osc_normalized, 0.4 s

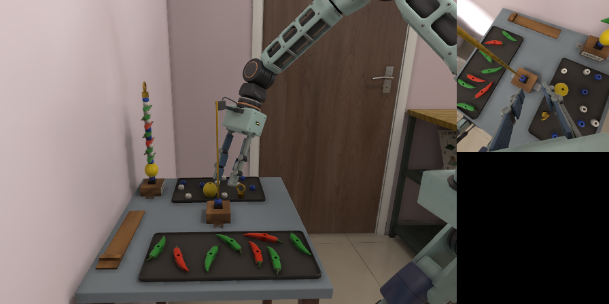R 517 -280 855, 34 25 -91, 60 -80 0, 46. Camera 598 501 1170, -10 -95 -30, -99 11 0

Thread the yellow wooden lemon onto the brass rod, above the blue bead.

[0.228, -0.374, -0.084, 0.002, 0.001, -0.175, 0.25]
